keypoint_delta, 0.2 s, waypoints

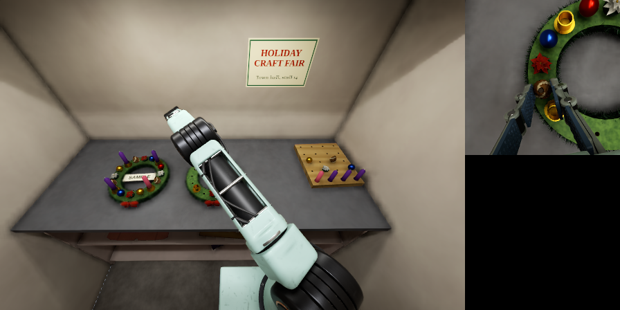R -145 654 633, 32 94 13, 39 0 -92, 28. Base. Camera 727, 0 72 70, 100 0 0

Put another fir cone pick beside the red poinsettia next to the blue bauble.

R499510500503500493497500507 B500500500
